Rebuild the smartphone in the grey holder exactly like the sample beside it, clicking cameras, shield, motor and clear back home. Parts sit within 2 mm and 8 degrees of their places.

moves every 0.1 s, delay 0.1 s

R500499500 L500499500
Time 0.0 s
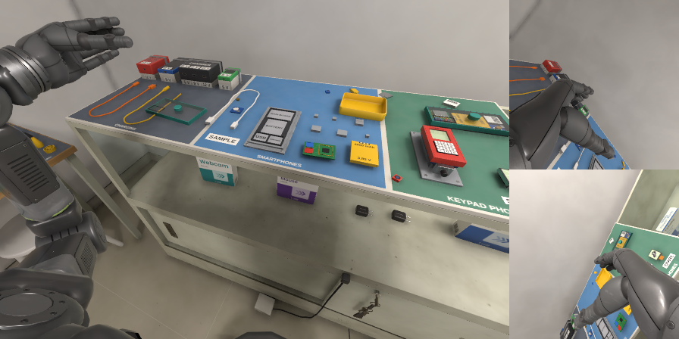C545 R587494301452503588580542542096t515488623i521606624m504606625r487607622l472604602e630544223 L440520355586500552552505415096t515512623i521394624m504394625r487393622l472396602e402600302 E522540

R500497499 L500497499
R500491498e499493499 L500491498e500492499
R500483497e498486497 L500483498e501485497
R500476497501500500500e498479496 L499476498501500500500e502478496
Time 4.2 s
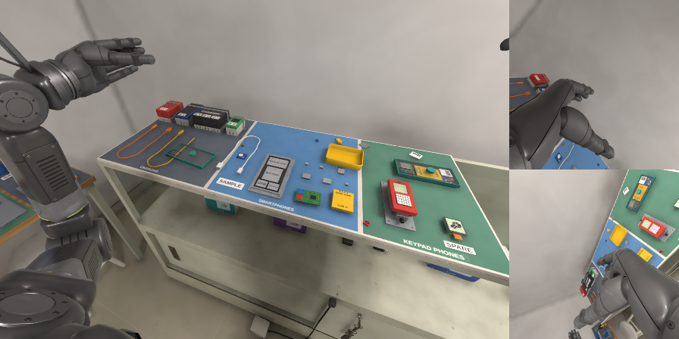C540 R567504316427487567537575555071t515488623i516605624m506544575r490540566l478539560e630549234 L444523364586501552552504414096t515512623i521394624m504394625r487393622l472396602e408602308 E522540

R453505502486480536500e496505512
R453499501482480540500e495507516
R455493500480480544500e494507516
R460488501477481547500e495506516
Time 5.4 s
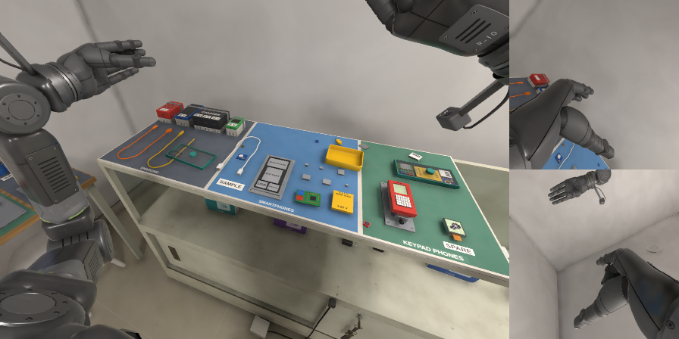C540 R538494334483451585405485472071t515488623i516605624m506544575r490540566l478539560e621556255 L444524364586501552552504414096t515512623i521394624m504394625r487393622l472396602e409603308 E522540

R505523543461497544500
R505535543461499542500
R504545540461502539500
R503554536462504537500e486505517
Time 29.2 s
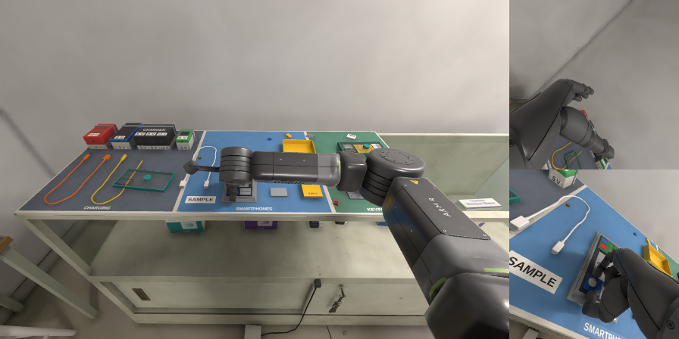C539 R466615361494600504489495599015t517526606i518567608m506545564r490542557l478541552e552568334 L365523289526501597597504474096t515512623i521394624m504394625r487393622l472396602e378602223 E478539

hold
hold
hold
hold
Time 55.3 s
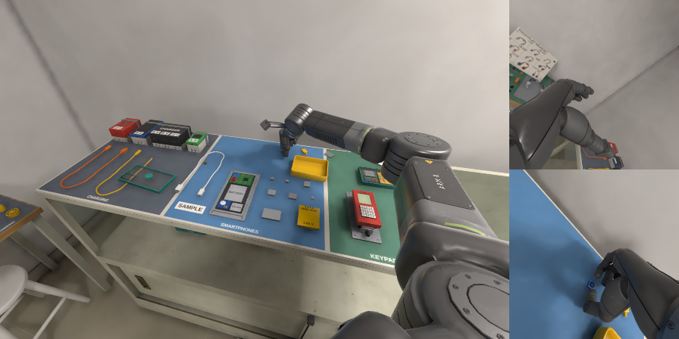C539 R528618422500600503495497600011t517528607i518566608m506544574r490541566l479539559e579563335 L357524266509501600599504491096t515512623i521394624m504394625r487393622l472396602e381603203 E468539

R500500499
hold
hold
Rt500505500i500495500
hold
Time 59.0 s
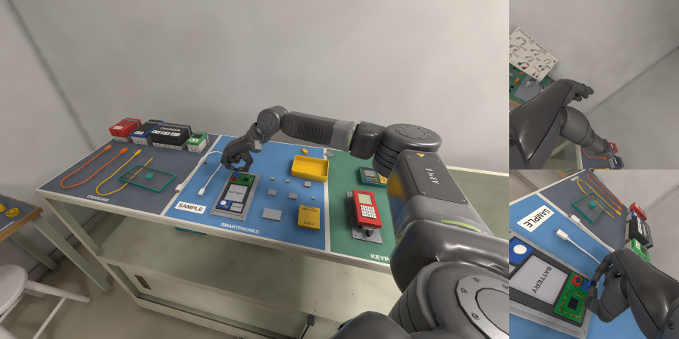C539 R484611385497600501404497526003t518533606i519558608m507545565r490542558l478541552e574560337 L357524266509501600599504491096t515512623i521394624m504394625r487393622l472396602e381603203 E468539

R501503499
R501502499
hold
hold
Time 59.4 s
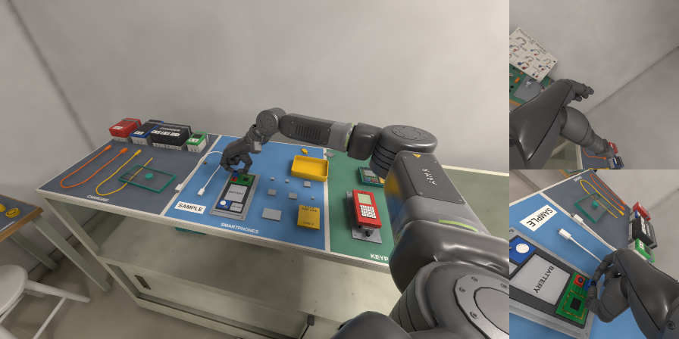C539 R484612385497600500404497526003t518533606i519558608m507545565r490542558l478541552e573560338 L357524266509501600599504491096t515512623i521394624m504394625r487393622l472396602e381603203 E468539

hold
hold
hold
R502499500
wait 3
R500502499502499498500
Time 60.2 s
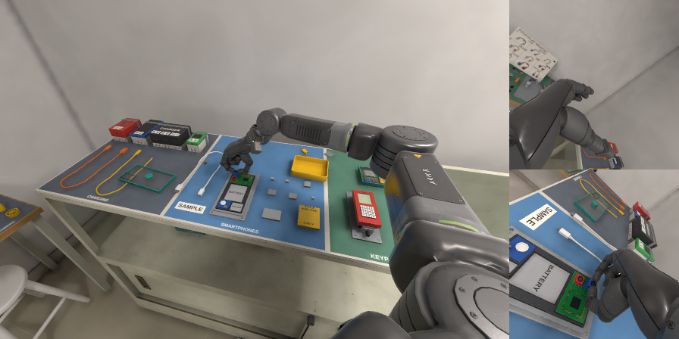C539 R484612385497600501404497526003t518533606i519558608m507545565r490542558l478541552e573561337 L357524266509501600599504491096t515512623i521394624m504394625r487393622l472396602e381603203 E468539

R499505499502499496500
R499507499
R500508499501500499500
R501509499
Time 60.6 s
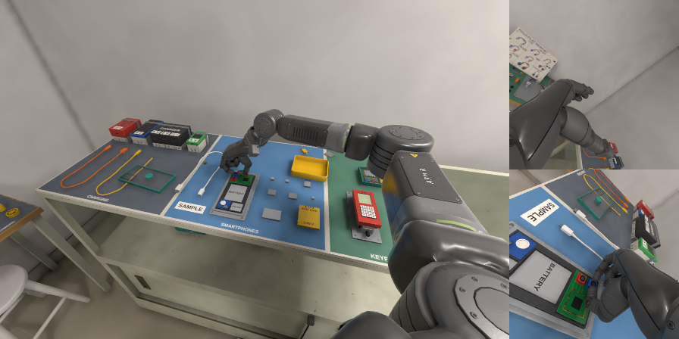C539 R484615385501600503403500525003t518533606i519558607m507545565r490542558l478541552e572561338 L357524266509501600599504491096t515512623i521394624m504394625r487393622l472396602e381603203 E468539

R501509499e500500500
hold
hold
R501505499
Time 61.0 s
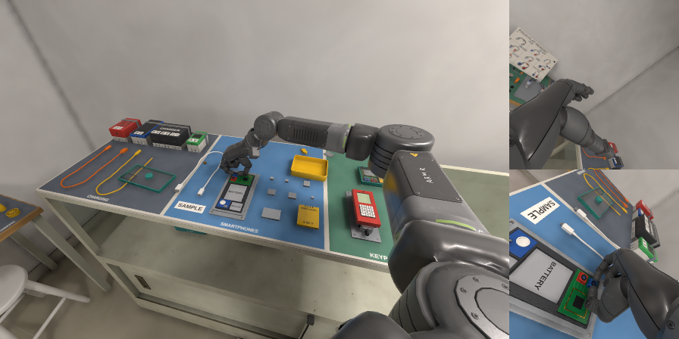C538 R483615386500600503403499526003t518533606i519559607m507545565r490542558l478541552e572560339 L357523266509500600599505491096t515512623i521394624m504394625r487393622l472396602e380603204 E468539

R501502499
R501500500
R501499499
hold
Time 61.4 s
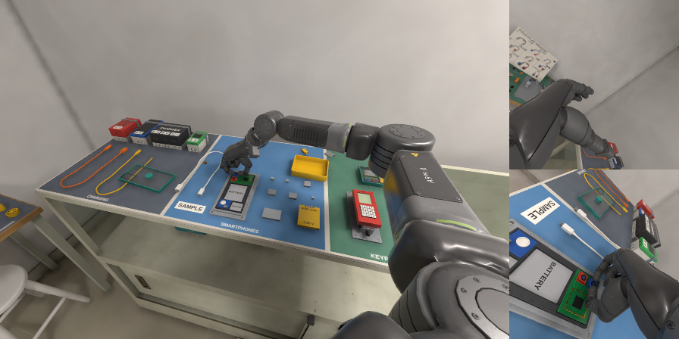C539 R484615385501600503403500525003t518533606i519558607m507545565r490542558l478541552e572560338 L357523266509501600599504491096t515512623i521394624m504394625r487393622l472396602e381603203 E468539

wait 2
R501498500t500502499i500498499
Rt500499500i500499500
R500497500i500501500
R500496499t500498500i500502500
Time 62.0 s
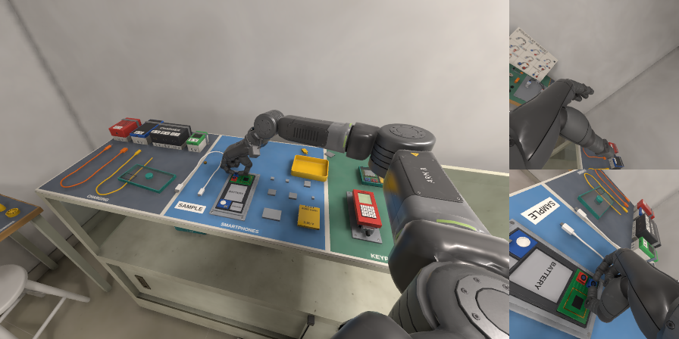C539 R484614385501600503403500525003t518533606i518558608m507545565r490542558l478541552e572560338 L357523266509501600599504491096t515512623i521394624m504394625r487393622l472396602e381603203 E468539

R500489499t500497500i500503500
R503481500t500495500i499506500m500499502r500500502l500500502
R513477504503503502500t499490500i499511500m500499505r500499504l500500503
R527478508506505503500t498490501i498512500m500500506l500499503
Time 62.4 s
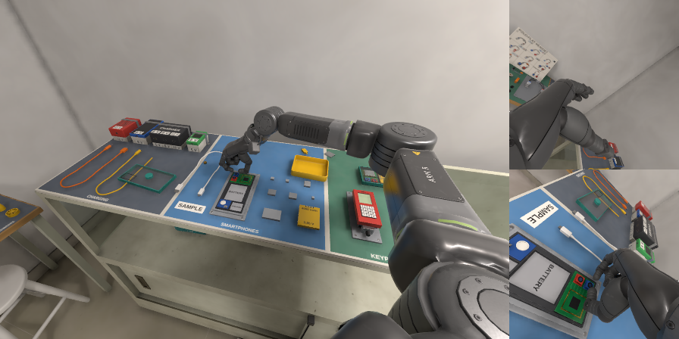C539 R485609385501600503403500526010t518529606i518563608m507544566r490542559l478541553e574558337 L357523266509501600599504491096t515512623i521394624m504394625r487393622l472396602e381603203 E468539

R542482513509508505500m500500506r500500504l500500503
R552487516511509506500t499497500m500500505r500501503l500500502
R557492517513510505500r500500502l500500502
R558493518514510504500r500500502
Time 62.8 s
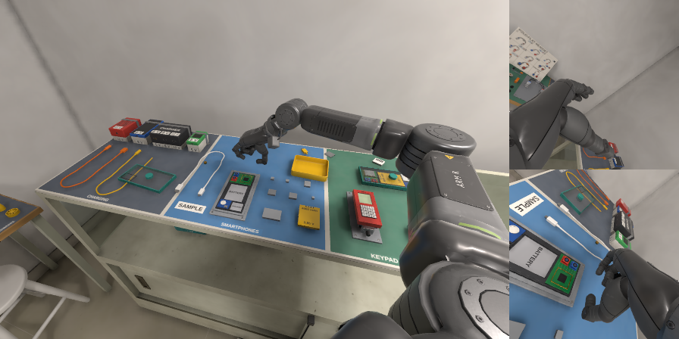C539 R501603392495598517407489536023t516520607i516573608m507544573r490542563l478541557e591558328 L357523266509501600599505491096t515512623i521394624m504394625r487393622l472396602e381603203 E468539

R557494519512510503500l500500501
R556494520510510501500l501500501
R555496520506511500500r500499501
R555496521503511500500
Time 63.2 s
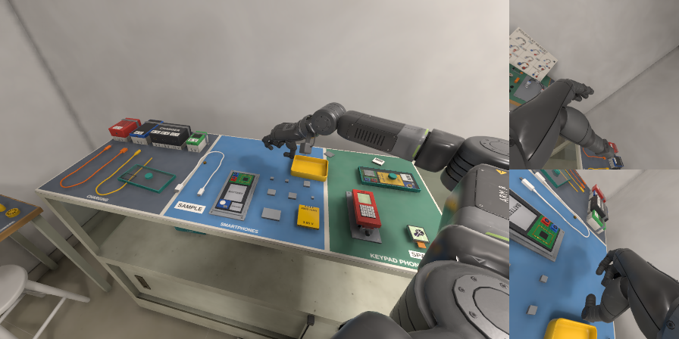C538 R528601401496594534415479548023t516520606i516573608m507544574r490541565l478540558e603557318 L357523266509501600599505491096t515512623i521394624m504394625r487393622l472396602e380603203 E468539

R556497521500510500500r500499501l500499501
R557497522499510499500
R556499522496510499500
R554501522492511500500
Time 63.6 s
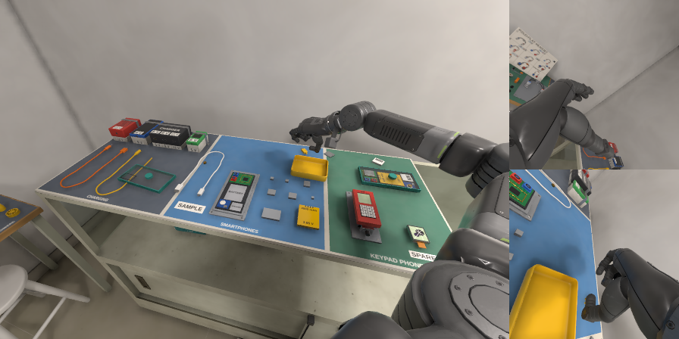C538 R548600409501594534422480559023t516520606i516573608m507544574r490540566l478540559e607557313 L357523266509501600599505491096t515512623i521394624m504394625r487393622l472396602e380603203 E468539

R553506522488511502500e492498509 Le500500499
R546512520486510503500
R533518516486510503500
R519525509486509503500
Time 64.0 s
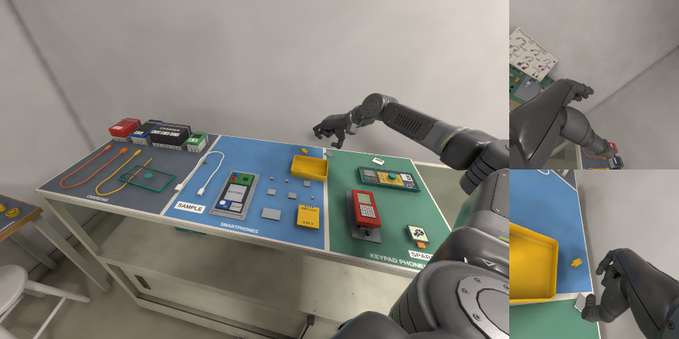C538 R569604417501599517432488572023t516520606i516573608m507544574r490540566l478539559e602557319 L357523266509501600599505491096t515512623i521394624m504394625r487393622l472396602e380603203 E468539

R508522504489507503500
R502516501493505502500
R500509500496503500500
R500505499
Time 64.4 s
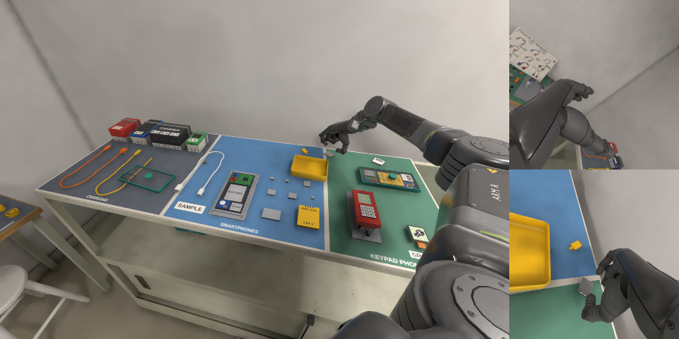C539 R573613418498600502439497579023t516520606i516573608m507544574r490540566l478539559e597559323 L357523266509501600599505491096t515512623i521394624m504394625r487393622l472396602e380603203 E468539

R499502499500500500500
R499501500
hold
hold
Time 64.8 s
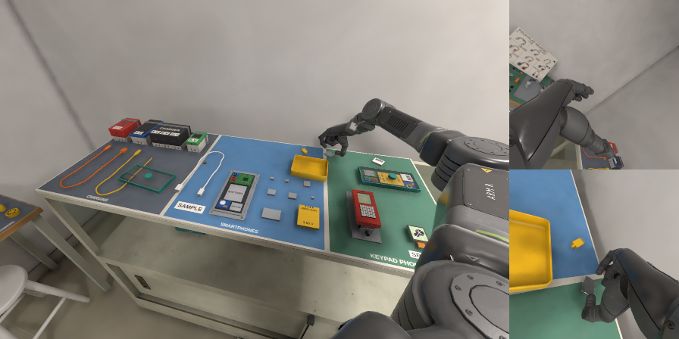C539 R573614418498600502439497579023t516520606i516573608m507544574r490540566l478539559e597559323 L357523266509501600599505491096t515512623i521394624m504394625r487393622l472396602e380603203 E468539

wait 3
R499499499
R498499499
hold
R499498499
hold
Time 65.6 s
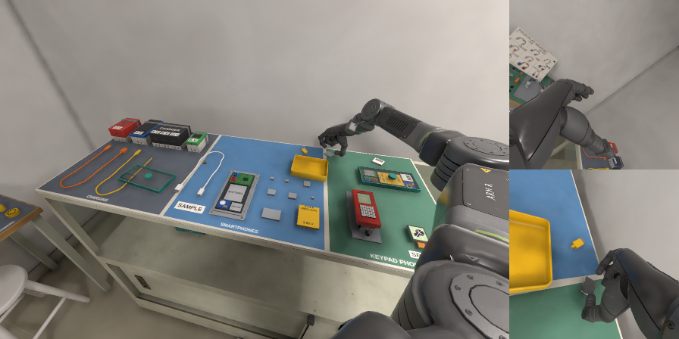C539 R572614418498600502439497579023t516520606i516573608m507544574r490540566l478539559e597559323 L357523266509501600599505491096t515512623i521394624m504394625r487393622l472396602e380603203 E468539

hold
R500505499
R500510500500500499500
R499510500
R499506500
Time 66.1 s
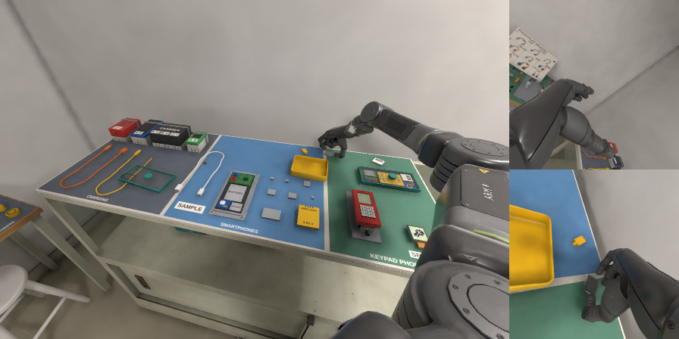C539 R572617418499600502439498579023t516520606i516573608m507544574r490540566l478539559e596560324 L357523266509501600599505491096t515512623i521394624m504394625r487393622l472396602e380603203 E468539

R500503499
hold
hold
hold
Rt501505500i501495500
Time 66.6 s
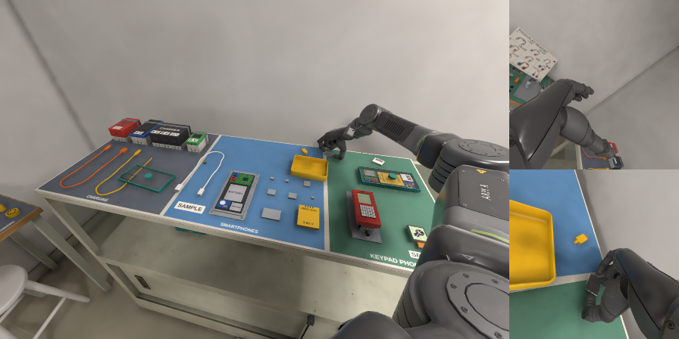C539 R572618418499600502439498579023t516520606i516573608m507544574r490540566l478539559e596560324 L357523266509501600599505491096t515512623i521394624m504394625r487393622l472396602e380603203 E468539

hold
Ri501495500
Rt500503500i500495500
Ri500495500
Rt500498500i500499500
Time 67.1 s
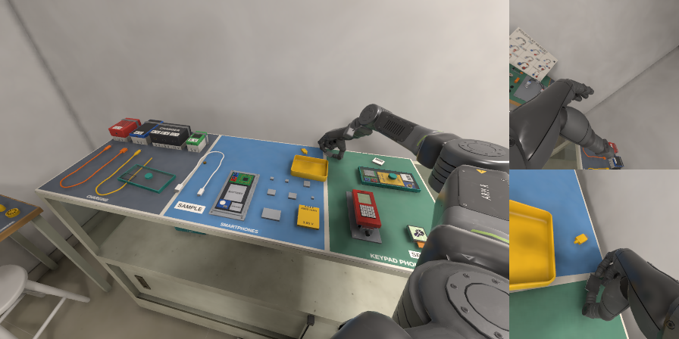C539 R572618418499600502439498579016t517524607i517567608m507544574r490540566l478539559e596560324 L357523266509501600599505491096t515512623i521394624m504394625r487393622l472396602e380603203 E468539

Rt500501498i501498498m500500499r500500499l501500499
Rt500502498i500497498m500500497r500500497l501500497
Rt500504499i500495499
Rm500500497r500500497
Rm500500497r500500497l500500498
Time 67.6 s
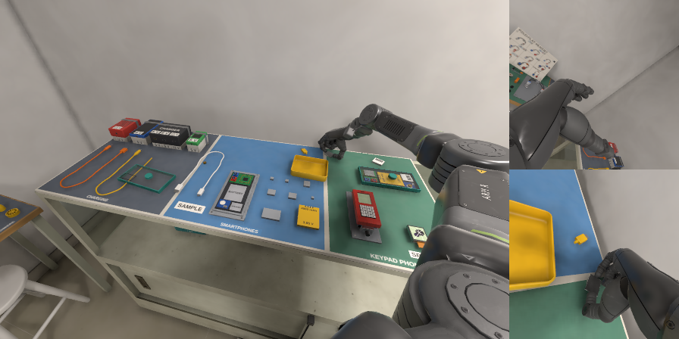C539 R572618418499600502439498579016t517524606i517567608m507544571r490540563l479540556e596560324 L357523266509501600599505491096t515512623i521394624m504394625r487393622l472396602e380603203 E468539

Ri501495498m500500497l500500498
Rm500500497r500500497l500501498
R499498499
R499491499501501500500m500500497r500501498l500501498
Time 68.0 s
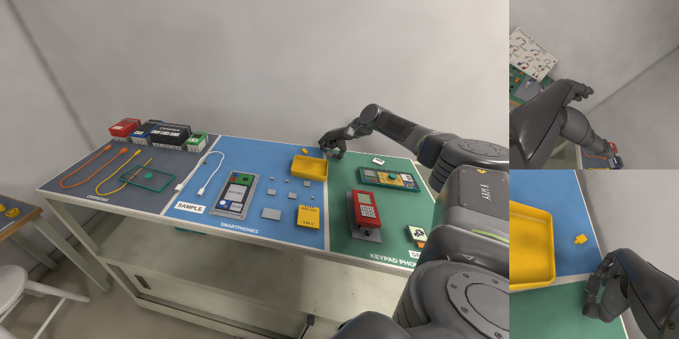C539 R572618418499600502439498579016t517525607i517567608m507544567r490540560l479540554e596560324 L357523266509501600599505491096t515512623i521394624m504394625r487393622l472396602e380603203 E468539

R498481499502502500500
R492471495505506499500
R484466490509509499500m500501499r499501499
R471469482513512499500
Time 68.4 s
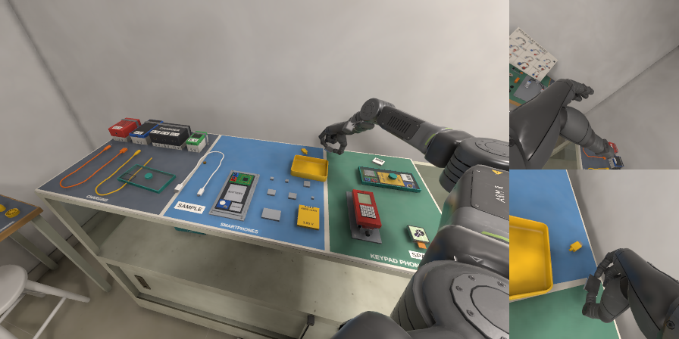C539 R568606416501599511447491584016t517525607i517567608m507544565r490541558l478541553e602557318 L357523266509501600599505491096t515512623i521394624m504394625r487393622l472396602e380603203 E468539

R459476476514513500500
R450483473514513503500
R447487472514513505500
R446490473511513507500
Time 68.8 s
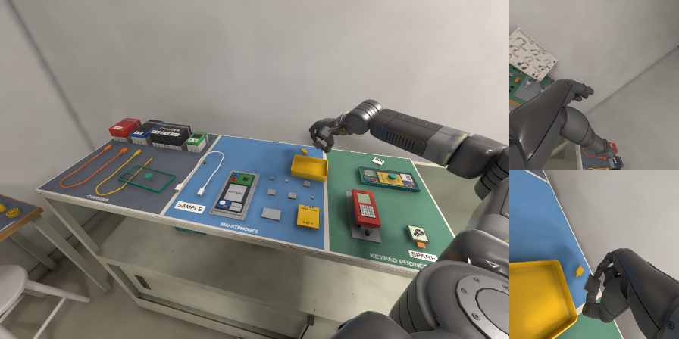C538 R549600406501595530464472589016t517525607i517567608m507545565r490541558l478541553e608556311 L357523266509501600599505491096t515512623i521394624m504394625r487393622l472396602e380603203 E468539

R446492473507513508500
R446493474502513509500
R447495474499513509500e480500524
R447496474498513508500e473498529
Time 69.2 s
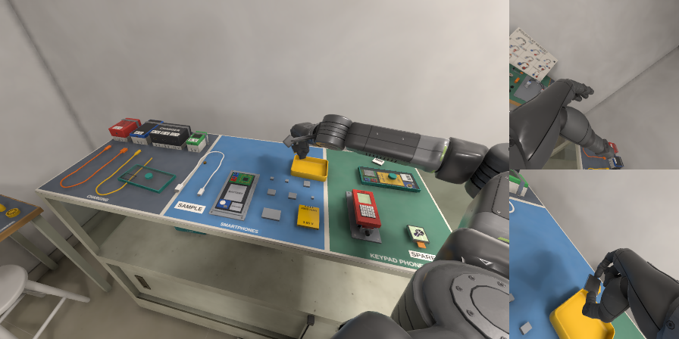C538 R527598396496594533484466593016t517525607i517567608m507545565r490541558l478541553e604557317 L357524266509501600599505491096t515512623i521394624m504394625r487393622l472396602e380603203 E468539

R447497474497513508500
R447499475493513507500
R447500475490513505500
R449506476487513502500e447499533
